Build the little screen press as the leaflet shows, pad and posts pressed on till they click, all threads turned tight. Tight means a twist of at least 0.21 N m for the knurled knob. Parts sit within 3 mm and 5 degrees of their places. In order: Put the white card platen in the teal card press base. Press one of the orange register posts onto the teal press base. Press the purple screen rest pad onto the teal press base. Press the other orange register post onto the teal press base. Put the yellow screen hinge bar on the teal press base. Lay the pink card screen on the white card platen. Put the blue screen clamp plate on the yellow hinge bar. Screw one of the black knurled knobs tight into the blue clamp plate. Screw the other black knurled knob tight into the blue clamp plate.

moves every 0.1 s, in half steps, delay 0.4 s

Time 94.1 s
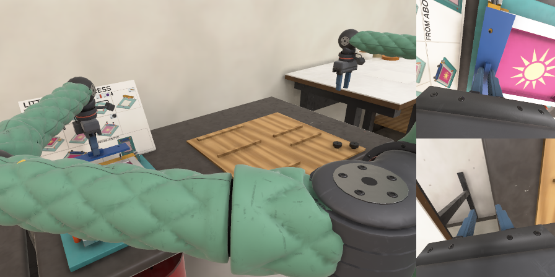C527 R644615587500600500416500446044e725565488 L396624468500600500555500417011e410567341

L501522498
L500518498
L500508498
hold
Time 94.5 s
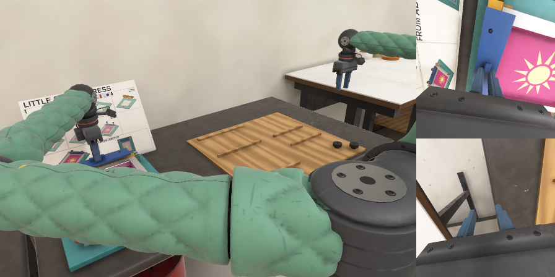C527 R644615587500600500416500446044e725565488 L395629468500600500556500417011e410569341

hold
L500502498500500500536
hold
hold
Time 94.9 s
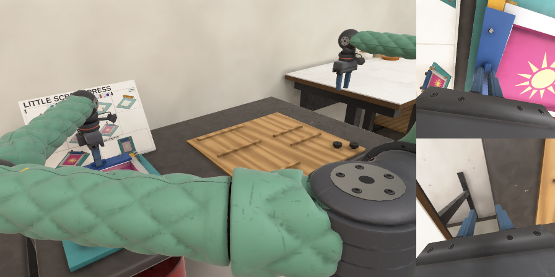C527 R644615587500600500416500446044e725565488 L396633468500600500556500417011e410571341

hold
hold
L501496496
L503482497e502494518
L504460499500502500500e502484518
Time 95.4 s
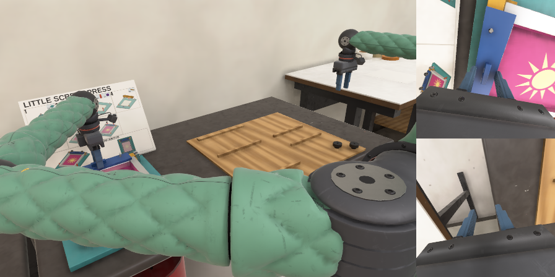C527 R644615587500600500416500446044e724565488 L396634468500600500556500417048e410571342

L528452503500506500500e503486520
R501498498 L568468510500508500500e504492526
L595484517500508500500
L606492519500510500500
